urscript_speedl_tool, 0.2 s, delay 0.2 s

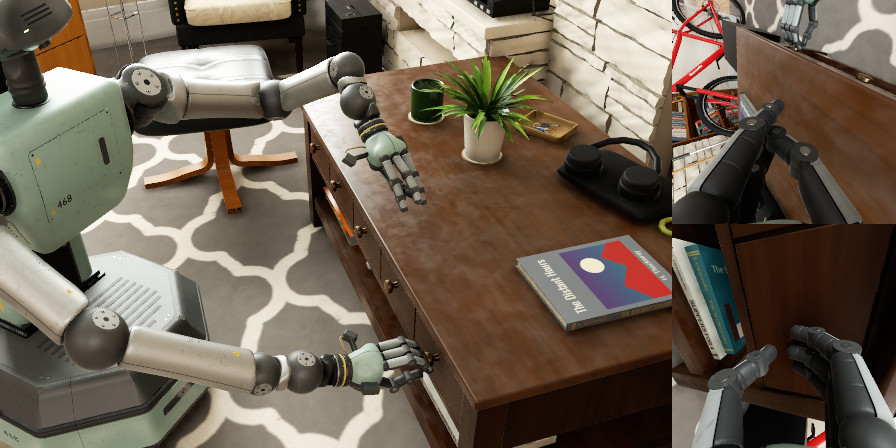R 124 1004 914, 92 27 27, 26 -96 8, 11, tips 0 -18 145, 23 17 147, 0 11 144, -23 16 147. L 120 784 1166, 41 61 -68, -31 79 52, 0, tips 0 -25 136, 23 -9 155, 0 -33 156, -23 -9 156. Camera 1055, -2 59 81, 100 3 0

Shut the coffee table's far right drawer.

speedl(in_tool([0.009, 0.005, -0.052, 0.00, 0.00, 0.00]), a=5) # right
rq_move(145) # right
set_thumb([0.000, -0.021, 0.001]) # right
set_index([0.000, 0.020, 0.000]) # right
set_middle([0.000, 0.035, -0.005]) # right
set_ring([0.000, 0.025, 0.000]) # right
speedl(in_tool([-0.004, 0.002, 0.001, 0.00, 0.00, 0.00]), a=5) # left
rq_move(255) # left
set_thumb([0.000, 0.000, 0.000]) # left
set_index([0.000, 0.000, 0.000]) # left
set_middle([0.000, 0.016, -0.007]) # left
set_ring([0.000, 0.000, 0.000]) # left
